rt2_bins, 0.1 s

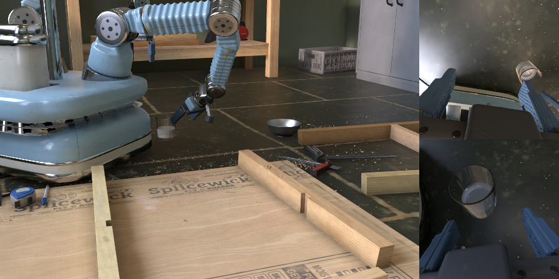R 363 -258 95, 21 73 -65, 96 -29 -1, 94. L 451 -9 306, 0 0 -100, 0 -100 0, 94. Camera -1192 -1176 523, 85 44 -28, 46 -89 -1

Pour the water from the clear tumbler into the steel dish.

0 127 133 123 129 128 130 1 128 128 128 128 128 128 0
